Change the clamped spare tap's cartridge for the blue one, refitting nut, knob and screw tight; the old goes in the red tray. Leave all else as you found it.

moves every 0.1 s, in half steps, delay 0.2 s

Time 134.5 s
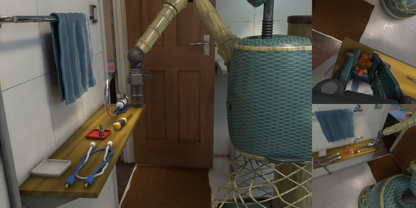C516 R475600641500600500512500401030e553466694

R514486490500392500500e510554570
R510486491500390500500e506556563
R507484490502390499500e502556556
R507484490500388500500e500554550
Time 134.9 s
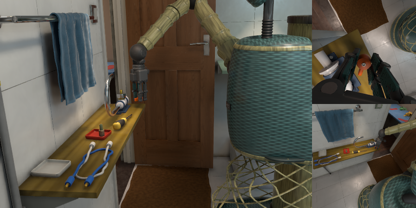C516 R478596639500600500580500440030e556477709

R505486490500390500500e498548542
R502486491500392500500e496546537
R500486492500394500500e494542531
R498484492500394500500e493538525
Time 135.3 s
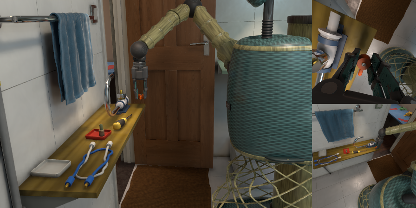C516 R479592637500600500598500519030e555488719

R496484493500396500500e491534519
R493484492500396500500e490532515
R483478490500408500500e485522506
R467468487500422500500e477510494
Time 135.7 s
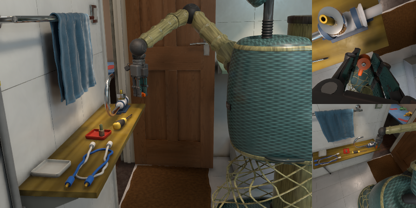C516 R478589636500600500554500584030e554496724

R447460484500446500500e469496480
R431456485501474502500e463484467
R434464488501492502500
R450476494
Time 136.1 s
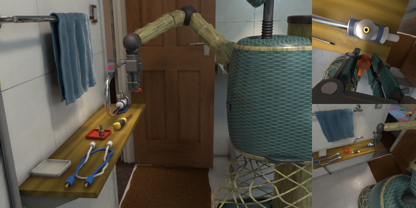C516 R467581633501600500515500599030e547495719

R472488498
R491494498
hold
R501498498500498500500
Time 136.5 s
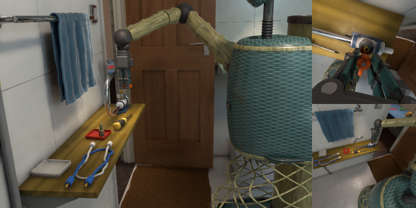C516 R460577632500600500515500599030e544494716

R499500498
R500500500
R496500501
R492500502
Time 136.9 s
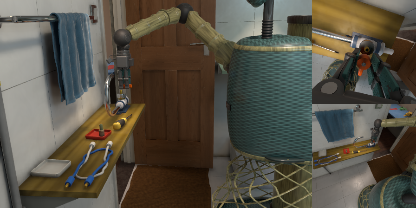C516 R460577632500600500514500599030e544494716

R484502503
R476502503
R476504503
R484504503
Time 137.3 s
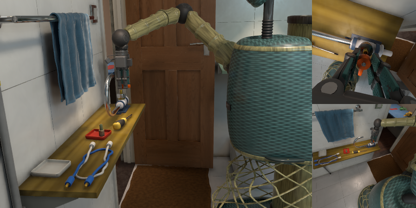C516 R457578633500600500514500599030e542494715

R492506500
R498506499
R500508500
R502510499
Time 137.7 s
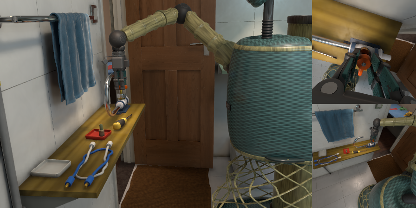C516 R454579633500600500514500599030e540494714

R502510499
R500508500
hold
hold
hold
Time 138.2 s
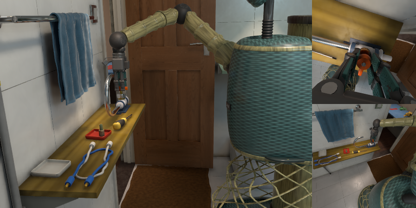C516 R454580633500600500514500599030e540494714

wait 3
R502506499
R502508499
R502510501
R502514501
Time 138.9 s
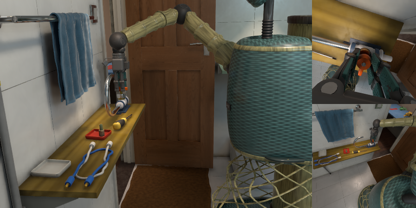C516 R454581633500600500514500599030e540494714

R502518501e495510504
R502520501e492510502
R502518501e494508502
R502518501
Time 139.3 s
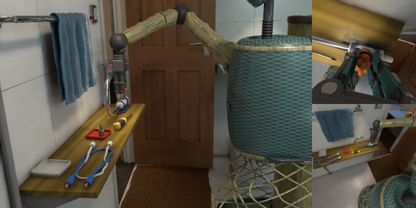C516 R454583633500600500514500599030e539495714

R502522501
hold
R502520501
R502514501
